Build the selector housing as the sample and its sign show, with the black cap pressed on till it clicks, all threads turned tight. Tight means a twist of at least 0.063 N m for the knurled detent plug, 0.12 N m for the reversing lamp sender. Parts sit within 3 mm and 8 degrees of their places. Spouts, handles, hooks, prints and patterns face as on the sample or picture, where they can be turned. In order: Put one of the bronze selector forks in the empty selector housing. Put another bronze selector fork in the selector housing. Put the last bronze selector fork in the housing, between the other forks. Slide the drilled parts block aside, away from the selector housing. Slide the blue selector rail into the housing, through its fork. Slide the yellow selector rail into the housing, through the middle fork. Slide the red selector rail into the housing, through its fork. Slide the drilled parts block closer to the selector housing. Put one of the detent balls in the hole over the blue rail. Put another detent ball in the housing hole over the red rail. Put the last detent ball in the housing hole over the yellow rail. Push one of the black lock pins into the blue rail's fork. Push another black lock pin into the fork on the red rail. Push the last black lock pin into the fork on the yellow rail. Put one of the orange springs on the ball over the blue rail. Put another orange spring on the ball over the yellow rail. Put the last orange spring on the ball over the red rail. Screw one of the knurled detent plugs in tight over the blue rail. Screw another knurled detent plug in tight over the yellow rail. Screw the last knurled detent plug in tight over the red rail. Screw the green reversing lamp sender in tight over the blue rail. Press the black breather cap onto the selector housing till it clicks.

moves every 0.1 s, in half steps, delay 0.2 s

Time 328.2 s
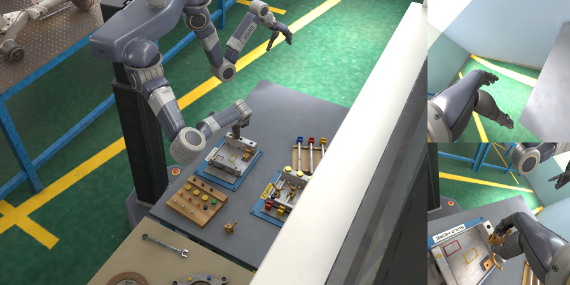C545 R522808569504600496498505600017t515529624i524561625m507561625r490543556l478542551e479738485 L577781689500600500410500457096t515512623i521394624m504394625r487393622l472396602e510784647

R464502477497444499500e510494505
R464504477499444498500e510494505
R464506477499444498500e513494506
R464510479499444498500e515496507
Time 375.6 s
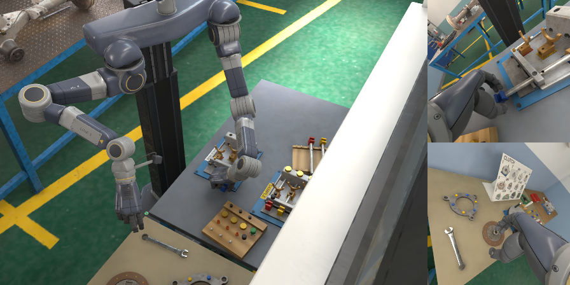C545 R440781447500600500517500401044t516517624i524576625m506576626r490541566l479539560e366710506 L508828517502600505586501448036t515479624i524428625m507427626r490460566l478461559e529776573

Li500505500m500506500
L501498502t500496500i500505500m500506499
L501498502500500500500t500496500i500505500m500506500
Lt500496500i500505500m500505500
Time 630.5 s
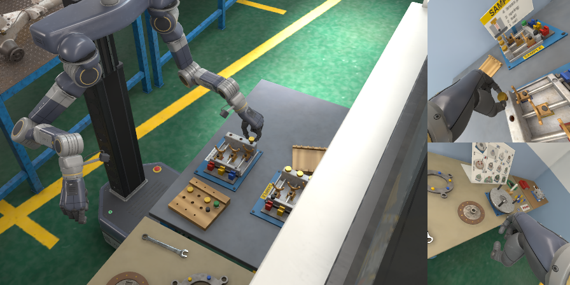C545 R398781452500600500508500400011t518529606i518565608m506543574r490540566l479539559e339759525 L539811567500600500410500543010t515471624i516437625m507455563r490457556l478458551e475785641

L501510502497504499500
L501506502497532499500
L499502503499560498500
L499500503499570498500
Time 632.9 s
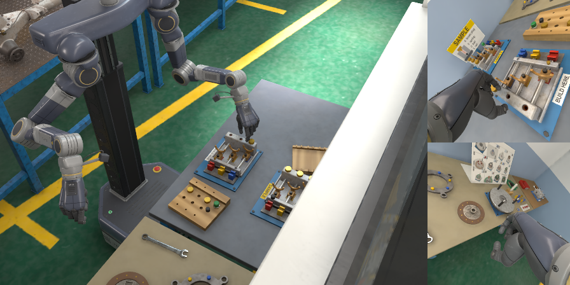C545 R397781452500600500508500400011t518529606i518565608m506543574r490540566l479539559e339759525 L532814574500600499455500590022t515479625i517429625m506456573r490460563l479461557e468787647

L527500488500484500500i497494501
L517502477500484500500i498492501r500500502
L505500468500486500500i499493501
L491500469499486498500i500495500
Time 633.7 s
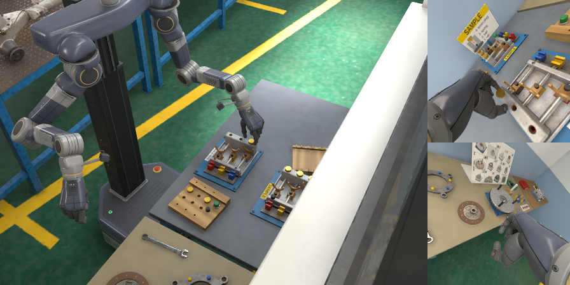C545 R398781452500600500508500400011t518529606i518565608m506543574r490540566l479539559e339759525 L536814568500600500436500577025t515479625i514423625m507456574r490460566l478461560e472786645

L475500518500484500500i501505500
L487500528500484500500i500506500
L499500532500484500500i500506500
L516500530500484500500i499504500
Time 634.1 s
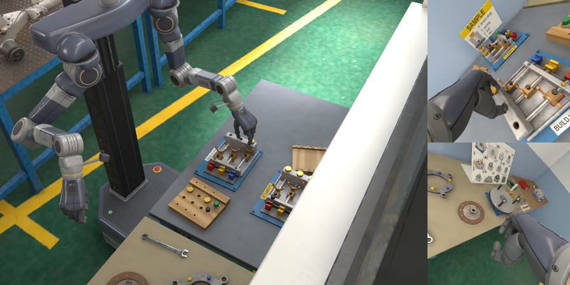C545 R398781452500600500508500400011t518529606i518565608m506543574r490540566l479539559e339759525 L530814569500600500428500569025t515479625i516423626m506456574r490460566l478461560e465788644

L527500522500484500500i498500500
L531500510502484499500i498497500
L530500495500484500500i498494500
L523500481500486500500i499492501
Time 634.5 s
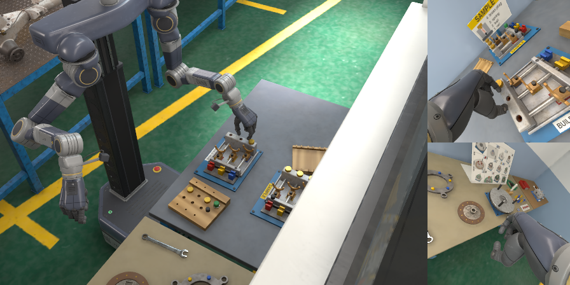C545 R398781452500600500508500400011t518529606i518565608m506543574r490540566l479539559e339759524 L533814574500600500421500561020t515479625i516433625m507456574r490460566l478461560e461788644

L513500472500486500500i499492501
L499500468499486498500
L486500469499486498500i500498500
L477498479500486500500i501500500
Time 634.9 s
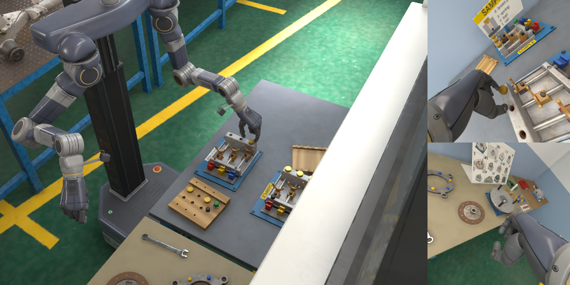C545 R398781452500600500508500400011t518529606i518565608m506543574r490540566l479539559e339759524 L537815570500600500414500551024t515479625i514425626m507456574r490460566l478461560e469787644

L472498489500486500500i501502500
L470500501500486500500i501504499
L473500512500484500500i501506499
L481500524500484500500i501508499
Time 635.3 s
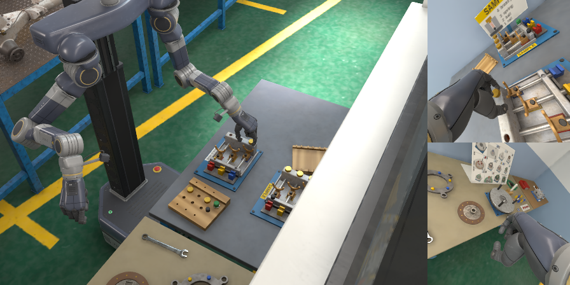C545 R398781452500600500508500400011t518529606i518565608m506543574r490540566l479539559e339759525 L532814565501600500409501542026t515479625i514421626m506456574r490460566l478461560e470787642

L496500534500484500500
L511500534500484500500i498503500
L519500527500484500500
L515502524
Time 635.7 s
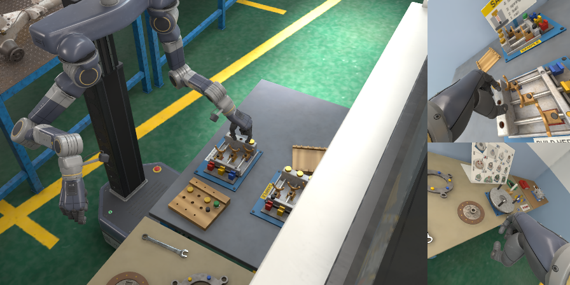C545 R397781452500600500508500400011t518529606i518565608m506543574r490540566l479539559e339759525 L528815569501600500405501531021t515479625i517431625m506456574r490460566l478461560e464788642

L512502521500494500500i499496501
L527500503500490500500i500497500e537494501
L544500486500484500500t499495500i500504500
L540500470500482500500t499493500
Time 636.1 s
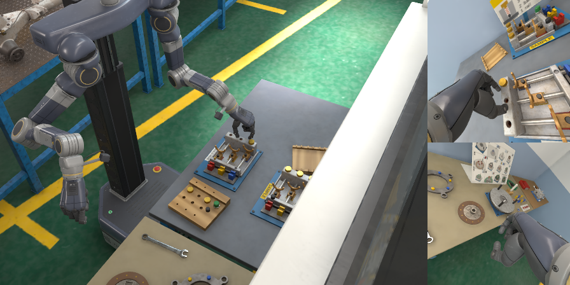C545 R398781452500600500508500400011t518529606i518565608m506543574r490540566l479539559e339759524 L532815573500600500403500524022t516480625i515429625m507456574r490460566l478461560e463788642

L520496463
L509496473499524498500t504494499i500505500
L503494484497552499500i501506500
L500494487496544500500i501508500
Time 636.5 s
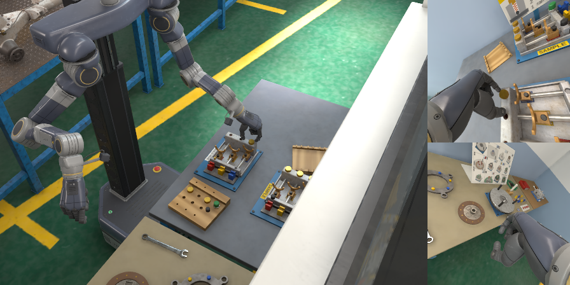C545 R398781452500600500508500400011t518529606i518565608m506543574r490540566l479539559e339759524 L538815568500600502401499516028t507486625i514430626m507456574r490460566l478461560e477785640

Lt502491499i501509499
Lt501493499i501508498
Lt502485496i503516494m500500498r500499498l501499498
Lt502475493i504524490m500500497r500500497l501500497
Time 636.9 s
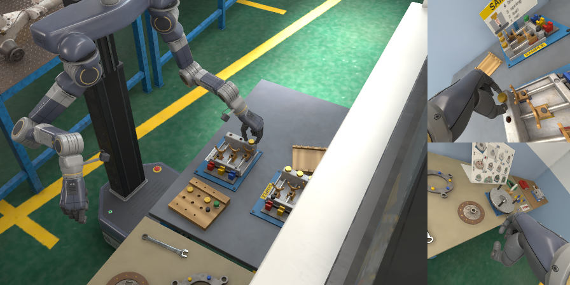C545 R398781452500600500508500400011t518529606i518565608m506543574r490540566l479539559e339759524 L539814566500600500408500539016t515478625i515437626m507456574r490460566l478461560e476785642

Lt502476492i505526488m500500497r500500497l501500497
L497498503500514500500t502476492i505527488m500500497r500500497l501500497
L497498503500540500500m500500497r500500497
L497498503500558500500m500500497r500500497l500500498
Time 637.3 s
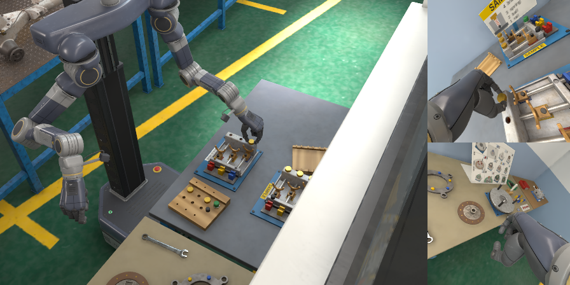C545 R398781452500600500508500400011t518529606i518565608m506543574r490540566l479539559e339759525 L539815566500600500409500540010t516472623i515439625m507456571r490460563l479461557e476785642

L498498505500562500500t501477492m500500497r500500497l500500498
L498498505500564500500e523490521
L498498505498564501500t499478492i504528487m500500497r500499497l500499498
L498498505498554501500
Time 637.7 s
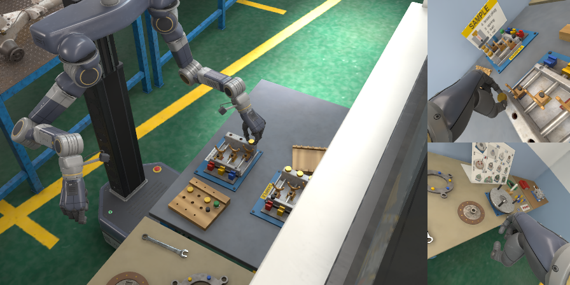C545 R398781452500600500508500400011t518529606i518565608m506543574r490540566l479539559e339759525 L539815566500600501437500577009t518471623i516439625m507456567r490460559l479461554e477784646

L498498505500538500500m500500497l500499498
L497498503500526500500
L497498503500524500500t494479493m500499498r500499499l500499499
L495498504500524500500
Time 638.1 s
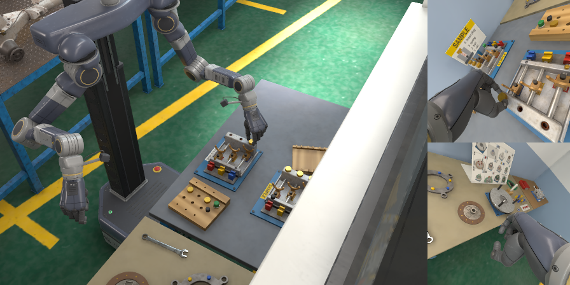C545 R398781452500600500508500400011t518529606i518565608m506543574r490540566l479539559e339759525 L539815566500600500461500592009t522471623i516439625m507456564r490459557l478459552e482783648

L499498503500496500500t492479492r499498499
hold
Lt491478492i505529487
hold
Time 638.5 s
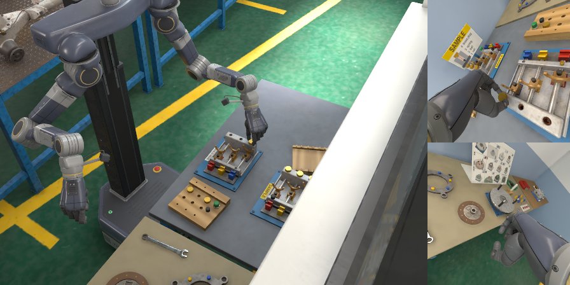C545 R398781452500600500508500400011t518529606i518565608m506543574r490540566l479539559e339759525 L539815566500600500464500593009t522471623i516439625m507455562r490458556l478459551e484782648

Lt490478492
Lt495483495i504524490
Lt497493498i502509497
L499498503t500501500i497500500
Lt501502500i492496500
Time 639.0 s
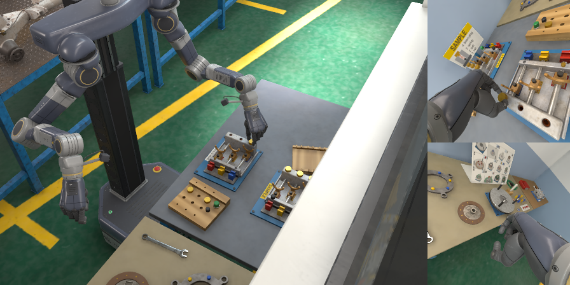C545 R398781452500600500508500400011t518529606i518565608m506543574r490540566l479539559e339759525 L539815566501600500464500593010t521471623i519439626m507455562r490458556l478459551e483782648

L504496505t502503500i497496500
L502488506t501504500i499496500
L499478503t498503500i499495499m500500502r500501502l500501501
L489474489t496504501i500493500m500501507r501503503l501503503
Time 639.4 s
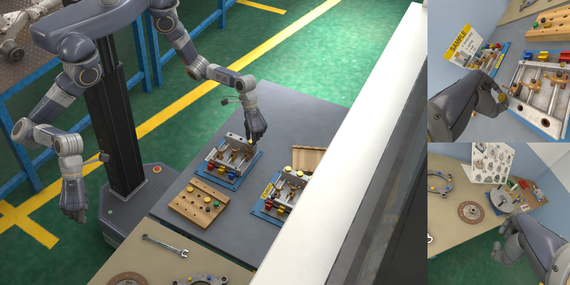C545 R398781452500600500508500400011t518529606i518565608m506543574r490540566l479539559e339759525 L539814566501600500464500593014t522474624i516435626m507455562r490458556l478459551e483782648

L478474470t495502501m500502508r500502506l501502505
L462482450t496502500i500497500m499501507r500501504
L449490434m499500505r500500503l500500502
L443498423t498500500r500500502l500500502
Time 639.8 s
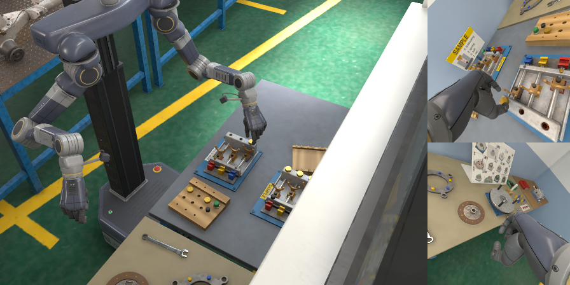C545 R398781452500600500508500400011t518529606i518565608m506543574r490540566l479539559e339759525 L537809563500600500465500593021t518478624i515429625m507457569r490460560l479461554e485781647

L442502419r500500502
L440504420498498501500m500500501r500500502l501500502e521490460
L440506420r500500502l501500502
L440506420r500500502
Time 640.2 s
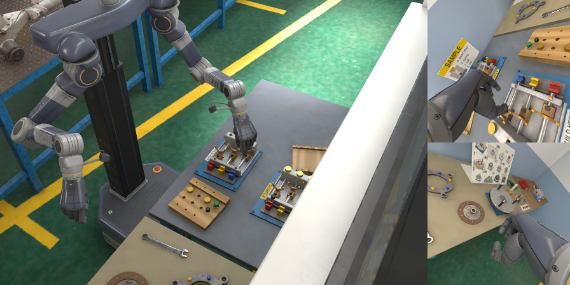C545 R398781452500600500508500400011t518529606i518565608m506543574r490540566l479539559e339759525 L525809547500600500465500594022t515479624i515428625m506457573r490460563l478461557e488780640

L440506420l500500501
L442506421
L442508421
L442512421498498501500
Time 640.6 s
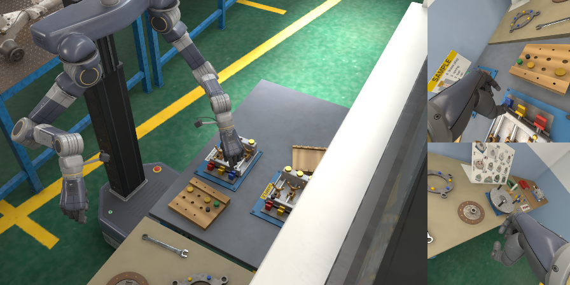C545 R398781452500600500508500400011t518529606i518565608m506543574r490540566l479539559e339759524 L512810528500600500464500593021t515478624i515428625m506457574r490460565l479461559e492777628

L443516423e499472430
L449522432
L458530445
L473530468
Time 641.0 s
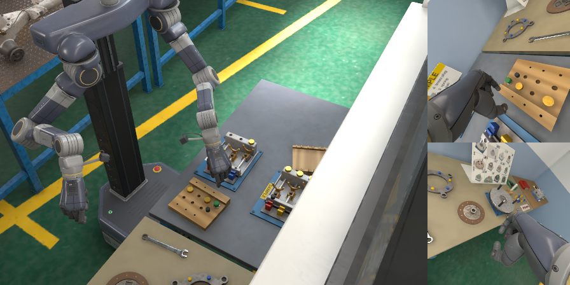C545 R398781452500600500508500400011t518529606i518565608m506543574r490540566l479539559e339759525 L500813510500600500463500593021t515478624i515428625m506457574r490460566l479461559e493772613

L489524487
L497514499
L499506503
hold
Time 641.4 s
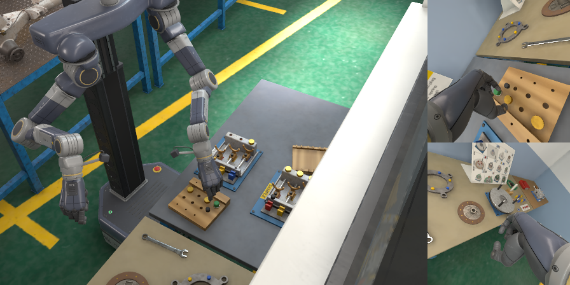C545 R398781452500600500508500400011t518529606i518565608m506543574r490540566l479539559e339759525 L493820502500600500463500593021t515478624i515428625m506457574r490460566l479461559e490770605

hold
L499508503500498500500
L500516504
L498522505502498499500
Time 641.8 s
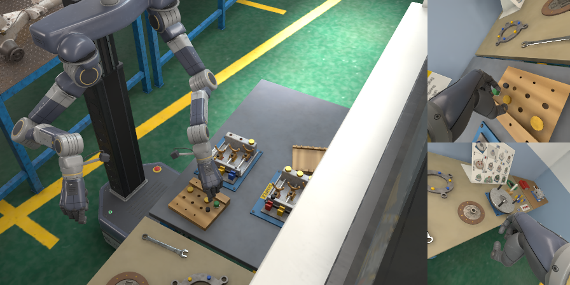C545 R398781452500600500508500400011t518529606i518565608m506543574r490540566l479539559e339759525 L493820502500600500463500593021t515478624i515428625m506457574r490460566l479461559e490770605

L500524504
L499522503
L499518503
L499508503
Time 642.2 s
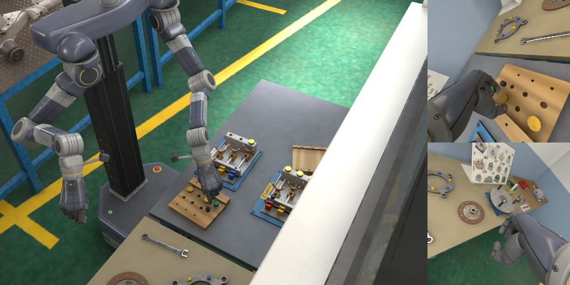C545 R398781452500600500508500400011t518529606i518565608m506543574r490540566l479539559e339759525 L493825502500600501462500592021t515478624i515428625m506457574r490460566l479461559e488770605

hold
hold
Lt500496500i500503500
Lt500495500i500504500
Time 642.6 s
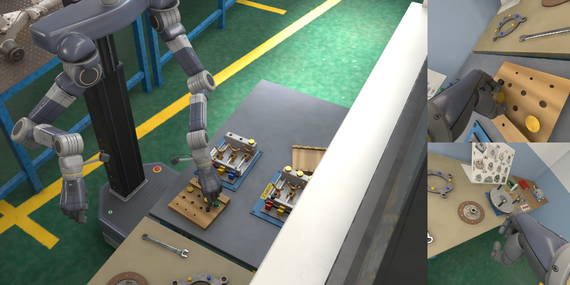C545 R398781452500600500508500400011t518529606i518565608m506543574r490540566l479539559e339759525 L493828502500600501462500592021t515478624i515428625m506457574r490460566l479461559e488771605

Li500504500
Lt500496500i500504500
Lt500496500i500504500
Lt500496500i500504500
Lt500496500i500504500
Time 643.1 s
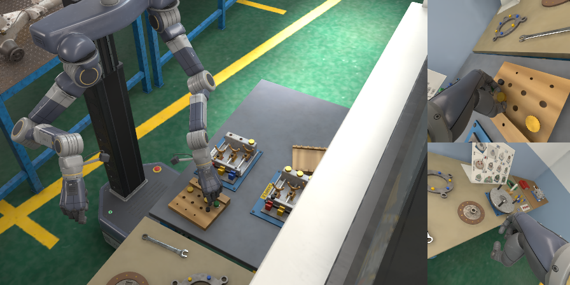C545 R398781452500600500508500400011t518529606i518565608m506543574r490540566l479539559e339759525 L493828502500600501462500592014t515473624i515432625m506457574r490460566l479461559e488771605

Lt500500499i500501500
Lt500495498i500506498
Lt501489497i501511497m500500497r500500497l501499498
Lt501486496i502513496
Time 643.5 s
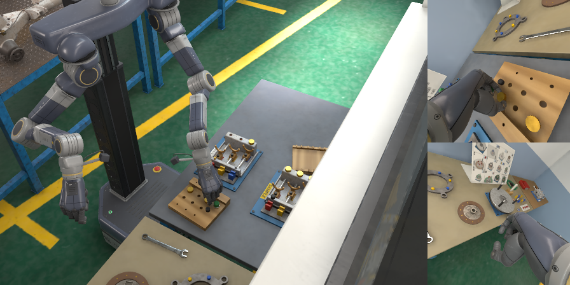C545 R398781452500600500508500400011t518529606i518565608m506543574r490540566l479539559e339759525 L493828502500600501462500592011t515471624i516434626m506457574r490460566l479461559e488771605

L499486503m500500497r500500497l501500497
L499472503i502513496m500500497r500500497l500500498
L502456506498498501500m500500497l500500498
L507446512500496500500m500500497r500500497l500500498
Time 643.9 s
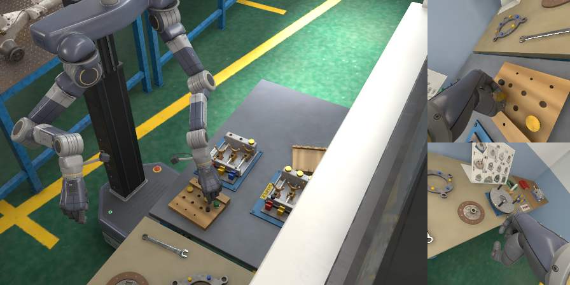C545 R398781452500600500508500400011t518529606i518565608m506543574r490540566l479539559e339759525 L493826502500600501462499592009t515470624i516436625m506457570r490460562l479461557e488771605

L516446532500494500500m500500497l500499498
L526450552500490500500m500500497r500499497l500499498e515512539
L535462575500484500500e510522556
L543474591500480500500m500499498r500499498l500499498e498530569
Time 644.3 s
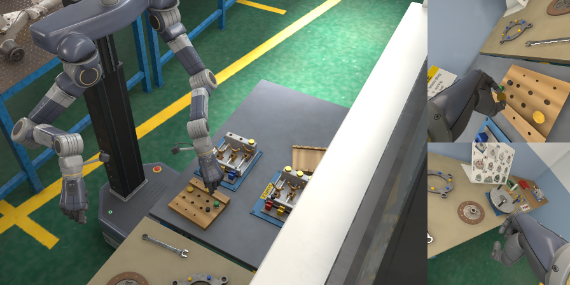C545 R398781452500600500508500400011t518529606i518565608m506543574r490540566l479539559e339759525 L495815507500600500458500591009t515470624i516436625m506457566r490460559l479460554e490771608

L547484598500480500500
L547488598502480499500
L547492598502480499500m500499499r499499499l500499499
L547494598502480499500
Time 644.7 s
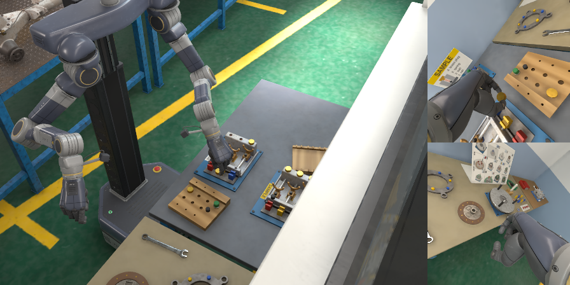C545 R398781452500600500508500400011t518529606i518565608m506543574r490540566l479539559e339759525 L505810525500600499446501584009t515470624i516436625m506456564r490459557l478459552e489777623

L547494598501480502500
L547494598501480502500m500500499r500498499
L548496599502478499500e449516541
L547498598502480499500
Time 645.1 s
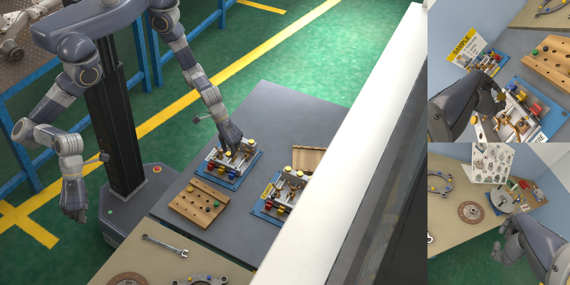C545 R398781452500600500508500400011t518529606i518565608m506543574r490540566l479539559e339759525 L515808546500600499433500575009t515470624i516436625m506455563r490458556l478458551e480784636

L545502590502482499500
L539508580500484500500
L527512554500488500500
L513514529
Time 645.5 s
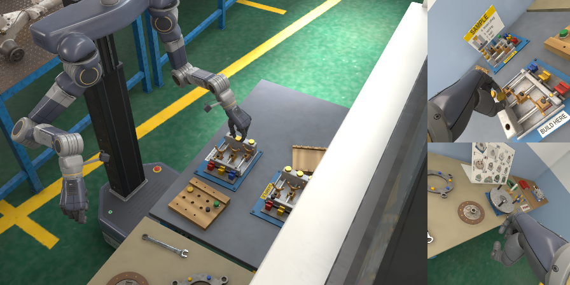C545 R398781452500600500508500400011t518529606i518565608m506543574r490540566l479539559e339759525 L526808566500600500423500564009t515470624i516436625m506455562r490457556l478458551e467787643

L505512513502498499500
L502506506
hold
hold
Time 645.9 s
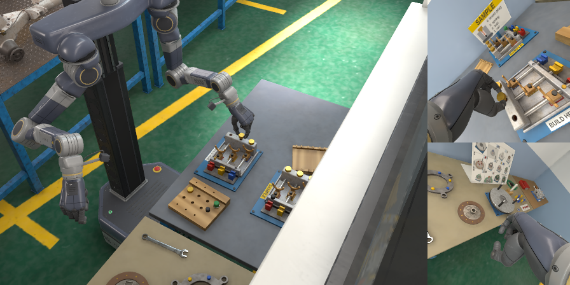C545 R398781452500600500508500400011t518529606i518565608m506543574r490540566l479539559e339759525 L528811572500600500420500561009t515470624i516436625m506455562r490457556l478458551e461788644

L499498503
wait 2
L497504503499500498500
L493510505498500494500
L495512504
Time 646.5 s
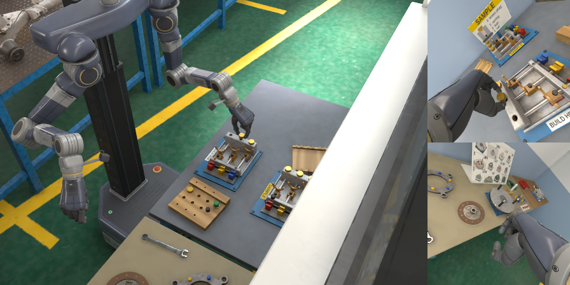C545 R398781452500600500508500400011t518529606i518565608m506543574r490540566l479539559e339759525 L528811572500600500420500561009t515470624i516436625m506455562r490457556l478458551e461788644

L497510503499504498500
L499506503500530500500
L500500500500558500500
L500498500502572499500
